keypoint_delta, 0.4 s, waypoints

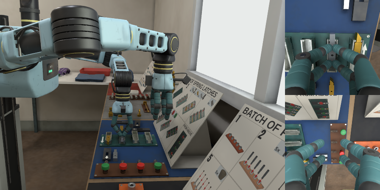R 67 229 702, 0 100 0, 10 0 -100, 29, tips 19 -23 131, 19 23 131, -19 23 131, -19 -23 131. L -69 375 875, 1 99 -12, -99 0 -11, 0, tips 19 7 130, 19 -8 131, -19 -8 131, -19 6 131. Base. Camera 419, 1 24 97, 100 -4 0

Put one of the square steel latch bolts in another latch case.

R500500500501500495500500504t500501500i500499500m500499500r500501500 L501506482494501526503501527t500486492i500522487m500522487r500478487 B500500500
